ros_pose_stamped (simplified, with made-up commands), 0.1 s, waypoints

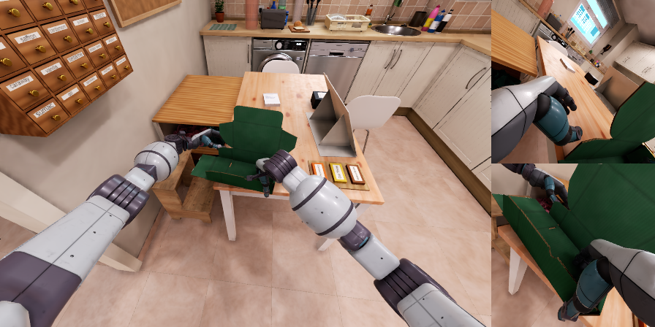R 690 -39 764, -3 -4 -100, 97 22 -3, 103, tips 21 -4 153, 30 119 155, 6 120 154. L 914 168 783, -15 -94 -31, -99 16 -1, 40, tips 22 -28 153, 29 -88 155, 6 -88 154. Base. Head 4 48. Camera 200 6 1425, 67 5 -74, 7 -100 0
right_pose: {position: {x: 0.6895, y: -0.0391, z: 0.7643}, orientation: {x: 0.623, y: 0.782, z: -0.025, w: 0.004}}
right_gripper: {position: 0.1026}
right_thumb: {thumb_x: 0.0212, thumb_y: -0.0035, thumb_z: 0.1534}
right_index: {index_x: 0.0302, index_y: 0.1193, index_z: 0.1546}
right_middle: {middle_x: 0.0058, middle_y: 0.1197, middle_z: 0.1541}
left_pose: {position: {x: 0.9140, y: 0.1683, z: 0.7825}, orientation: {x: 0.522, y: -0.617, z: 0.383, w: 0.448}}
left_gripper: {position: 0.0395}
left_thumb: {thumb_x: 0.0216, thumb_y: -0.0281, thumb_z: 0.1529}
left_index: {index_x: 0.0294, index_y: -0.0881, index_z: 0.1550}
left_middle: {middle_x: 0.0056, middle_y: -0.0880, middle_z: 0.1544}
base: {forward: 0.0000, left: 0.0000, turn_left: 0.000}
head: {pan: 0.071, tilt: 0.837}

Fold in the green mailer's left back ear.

right_pose: {position: {x: 0.6859, y: -0.0397, z: 0.7528}, orientation: {x: 0.622, y: 0.782, z: -0.048, w: -0.013}}
right_gripper: {position: 0.0877}
right_thumb: {thumb_x: 0.0216, thumb_y: -0.0026, thumb_z: 0.1532}
right_index: {index_x: 0.0298, index_y: 0.1188, index_z: 0.1546}
right_middle: {middle_x: 0.0060, middle_y: 0.1127, middle_z: 0.1564}
left_pose: {position: {x: 0.9128, y: 0.1684, z: 0.7813}, orientation: {x: 0.525, y: -0.617, z: 0.381, w: 0.446}}
left_gripper: {position: 0.0392}
left_thumb: {thumb_x: 0.0213, thumb_y: -0.0287, thumb_z: 0.1523}
base: {forward: 0.0006, left: 0.0002, turn_left: 0.000}
head: {pan: 0.073, tilt: 0.836}
